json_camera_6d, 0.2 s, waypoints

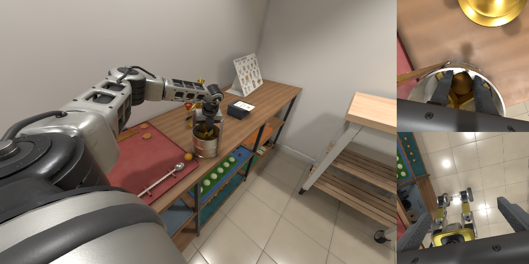R 348 27 61, 0 79 62, 71 43 -56, 110. L 30 -10 698, -13 62 78, 98 -5 20, 34. Base. Head 45 38. Camera 1312, 0 -79 -62
{"right": {"position": [0.348, 0.027, 0.061], "rotation": [0.706, -0.436, 0.558, 0.708, 0.435, -0.556], "gripper": 0.110}, "left": {"position": [0.030, -0.010, 0.698], "rotation": [-0.160, -0.787, 0.596, 0.979, -0.048, 0.200], "gripper": 0.034}, "base": [0.000, 0.000, 0.000], "head": [0.784, 0.663]}

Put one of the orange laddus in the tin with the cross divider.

{"right": {"position": [0.348, 0.026, 0.061], "rotation": [0.706, -0.436, 0.558, 0.708, 0.435, -0.556], "gripper": 0.110}, "left": {"position": [0.030, -0.009, 0.698], "rotation": [-0.160, -0.787, 0.596, 0.979, -0.048, 0.199], "gripper": 0.031}, "base": [0.000, 0.000, 0.000], "head": [0.783, 0.663]}
